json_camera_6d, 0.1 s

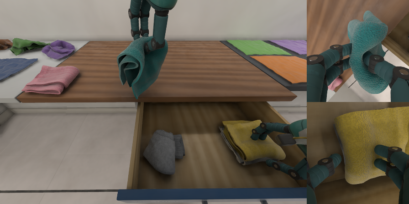R 313 131 300, -1 49 87, -1 -87 49, 49, tips 0 -34 146, 12 32 147, -12 33 147. L -20 -137 252, -23 36 90, 45 86 -23, 7, tips 0 13 145, 12 -11 147, -12 -11 146. Base. Head 0 45. Camera 1037, 0 -71 -71
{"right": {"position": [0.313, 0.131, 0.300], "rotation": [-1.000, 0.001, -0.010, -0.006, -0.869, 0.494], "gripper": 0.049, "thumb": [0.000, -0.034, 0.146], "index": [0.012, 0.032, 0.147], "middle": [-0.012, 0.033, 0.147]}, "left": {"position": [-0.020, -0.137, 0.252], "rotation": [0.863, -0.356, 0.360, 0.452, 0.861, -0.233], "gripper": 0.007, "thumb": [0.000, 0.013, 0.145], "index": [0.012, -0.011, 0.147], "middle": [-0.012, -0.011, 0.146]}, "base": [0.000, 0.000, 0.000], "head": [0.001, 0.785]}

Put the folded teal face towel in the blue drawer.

{"right": {"position": [0.313, 0.132, 0.298], "rotation": [-1.000, 0.001, -0.010, -0.006, -0.851, 0.524], "gripper": 0.048, "thumb": [0.000, -0.033, 0.145], "index": [0.012, 0.033, 0.147], "middle": [-0.012, 0.032, 0.147]}, "left": {"position": [-0.020, -0.137, 0.252], "rotation": [0.864, -0.354, 0.359, 0.450, 0.862, -0.234], "gripper": 0.000, "thumb": [0.000, 0.000, 0.140], "index": [0.012, 0.000, 0.142], "middle": [-0.012, -0.003, 0.143]}, "base": [0.000, 0.000, 0.000], "head": [0.001, 0.785]}
